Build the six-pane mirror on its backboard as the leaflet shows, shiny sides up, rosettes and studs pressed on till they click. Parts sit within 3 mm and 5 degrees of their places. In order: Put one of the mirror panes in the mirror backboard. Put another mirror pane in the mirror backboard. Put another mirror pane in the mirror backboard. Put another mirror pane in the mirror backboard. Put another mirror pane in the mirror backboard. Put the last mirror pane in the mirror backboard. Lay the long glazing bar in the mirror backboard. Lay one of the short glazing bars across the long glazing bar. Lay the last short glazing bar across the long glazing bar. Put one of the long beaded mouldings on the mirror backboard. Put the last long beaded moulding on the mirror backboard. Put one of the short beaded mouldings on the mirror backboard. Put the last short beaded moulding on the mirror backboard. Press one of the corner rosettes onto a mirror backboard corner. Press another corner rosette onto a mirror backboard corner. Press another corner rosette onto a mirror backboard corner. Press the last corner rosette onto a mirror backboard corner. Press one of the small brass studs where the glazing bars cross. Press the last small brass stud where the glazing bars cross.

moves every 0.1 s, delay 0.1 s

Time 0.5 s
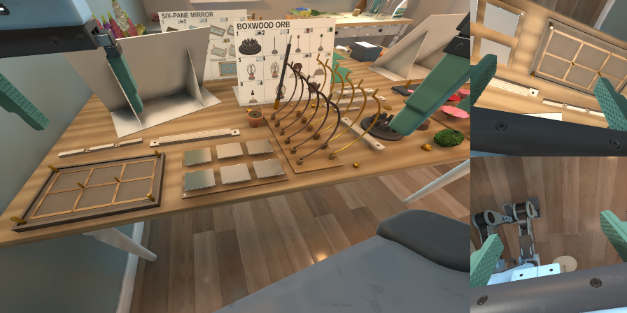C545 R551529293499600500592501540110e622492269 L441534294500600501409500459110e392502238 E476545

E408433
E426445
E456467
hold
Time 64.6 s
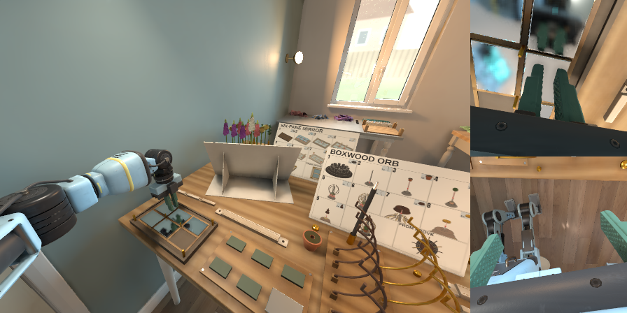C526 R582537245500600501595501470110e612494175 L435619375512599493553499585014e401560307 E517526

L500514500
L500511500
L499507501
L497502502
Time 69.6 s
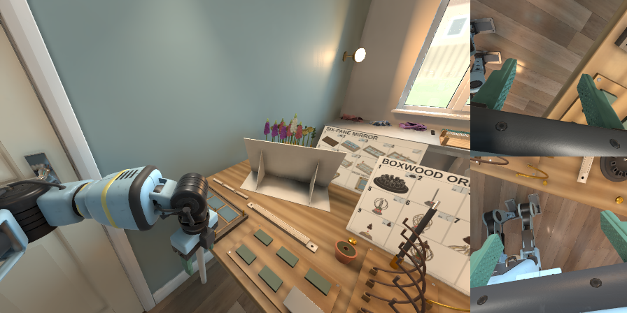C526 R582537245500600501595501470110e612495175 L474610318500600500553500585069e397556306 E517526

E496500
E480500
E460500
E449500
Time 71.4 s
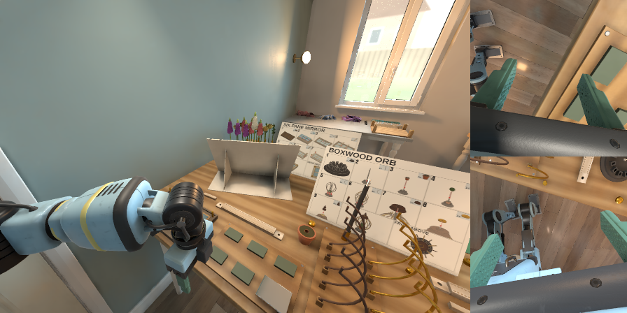C526 R576537263500600501600501491110e620494201 L476610309500600500541500591069e400557293 E505526

L550499496500505500500
L549500495500506500500
L549501495501506499500
L549501495501506499500
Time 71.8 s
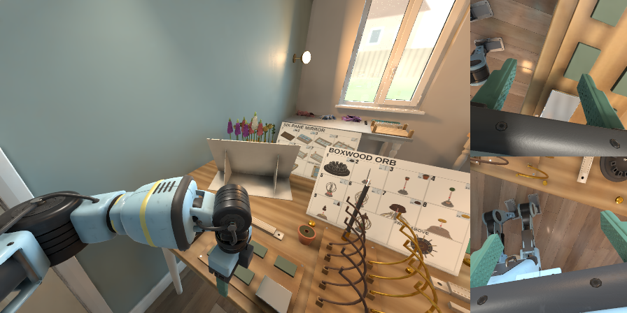C526 R576537263500600501600500491110e620494201 L498610307499600500549501587069e421557299 E505526

L547501495500505500500
L540504496500504500500
L530508497500504499500
L516513499
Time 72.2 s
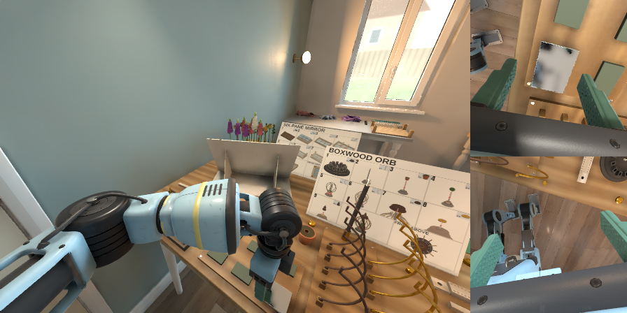C526 R576537263500600501600501491110e620494201 L518611305499600500555500583069e441558299 E505526

L505516500
L500511501
hold
hold
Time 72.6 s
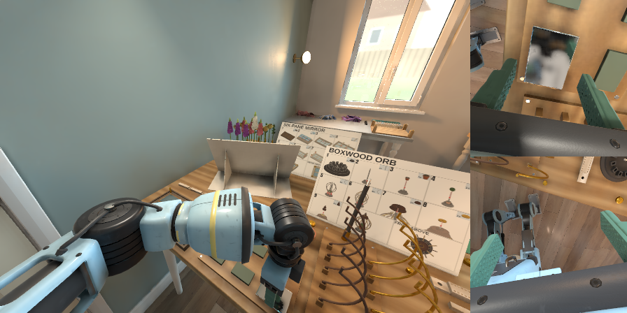C526 R576537263499600501600501491110e620494201 L522616305500600500557500582069e445561298 E505526

hold
L499510500
L499521500
L499521500
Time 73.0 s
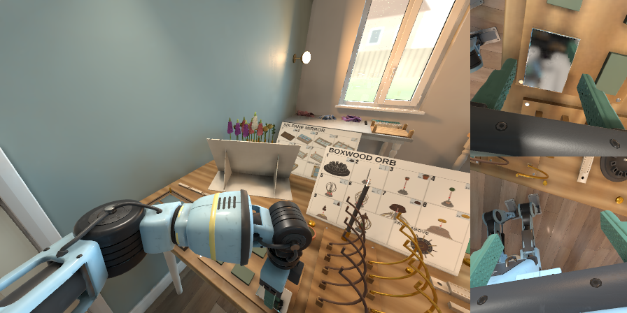C526 R576537263499600501600501491110e620495201 L522621305500600500557500582069e445563298 E505526

L500515500
L500508500
hold
hold
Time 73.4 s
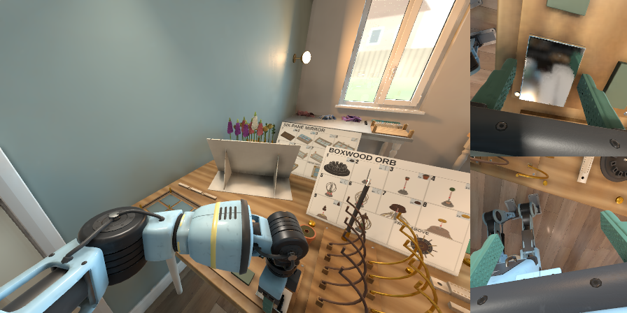C526 R576537263499600501600501491110e620495201 L522625305500600500557500582069e445566297 E505526

L500500500500500500460
L500500500500500500460
L500500500500500500460
L500500500500500500460
L500500500500500500490
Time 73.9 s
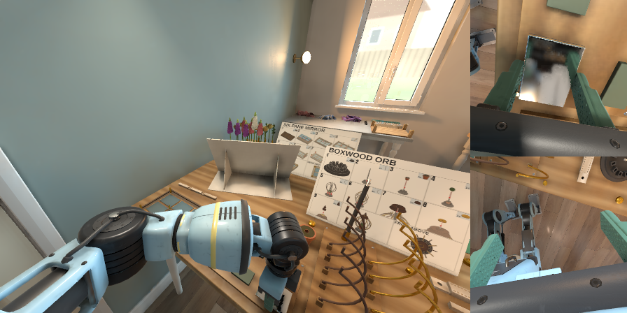C526 R576537263499600501600501491110e620495201 L522625305500600500557500582055e445566297 E505526

L500500500500500500490
L500500500500500500490
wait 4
L499489501
L495478503
L484479511e485485504
L473486519
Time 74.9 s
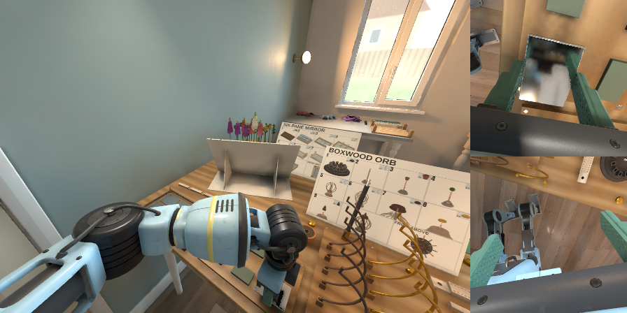C526 R576537263499600501600501491110e620495201 L519618307500600500557500582055e442562299 E505526

L463491526
L457494529
L456495530
L456495531
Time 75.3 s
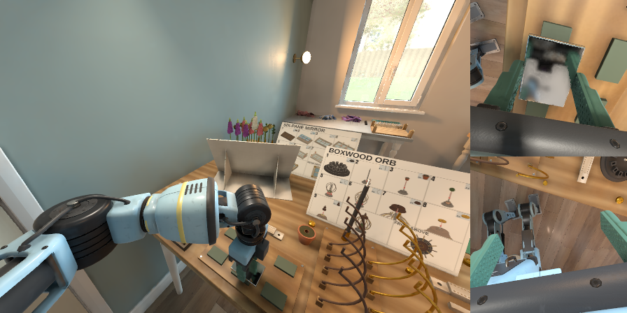C526 R576537263499600501600501491110e621495201 L503616317500600500557500582055e430560299 E505526

L455495531
L455495531
L455495531
L456495530
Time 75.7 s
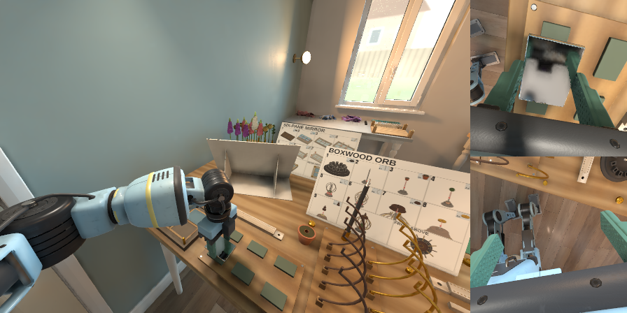C526 R576537263499600501600501491110e621495201 L484613331500600500557500582055e415558298 E505526

L456495531
L456495531
L457496532
L458498532
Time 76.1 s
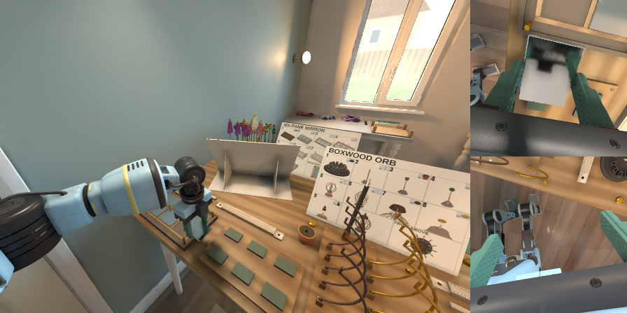C526 R576537263499600501600501491110e621495201 L464611345500600500557500582055e406557295 E505526

L464503529
L472507524501499500500
L484513514
L495517505
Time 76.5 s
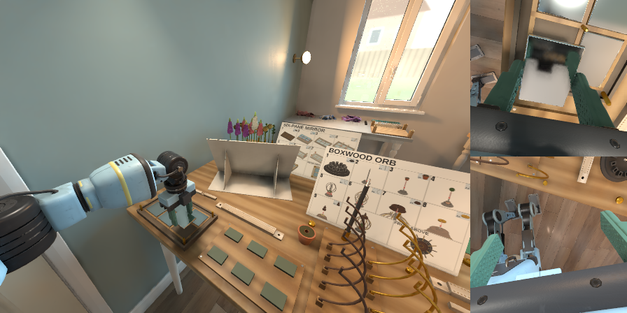C526 R576537263499600501600501491110e620495201 L449614357501600500556499583055e403557294 E505526

L500512501
hold
hold
L500507499502500498500
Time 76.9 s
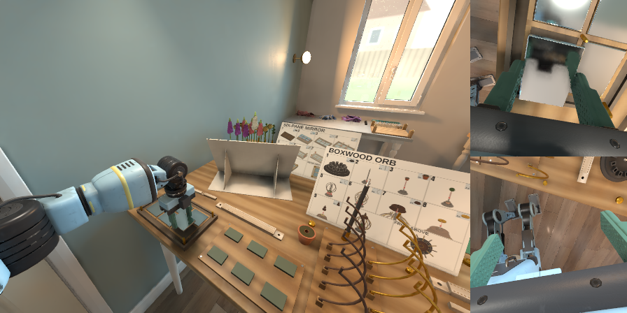C526 R576537263499600501600501491110e620495201 L449617357500600501557499582055e404559294 E505526

L501513499504501497500
L501513500503501498500e493504496
L500510500503500498500e495501499
L500508500e496503498
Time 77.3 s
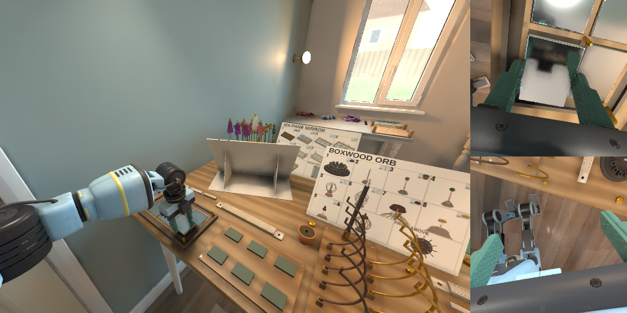C526 R576537263499600501600501491110e621494201 L449622357504600505557494582055e401560293 E505526

L500506500
L500506500
L500506500
hold
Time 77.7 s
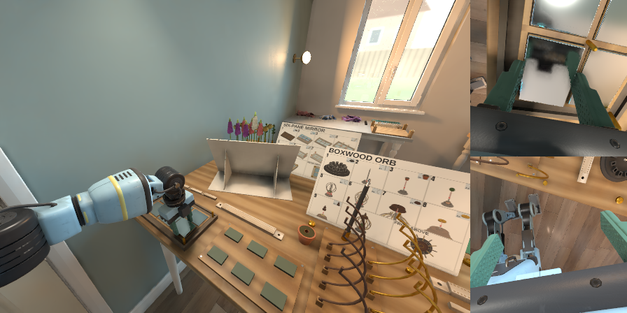C526 R576537263499600501600501491110e620495201 L449625357504600506557492582055e400562293 E505526

hold
hold
L500500500500500500510
L500500500500500500509
hold
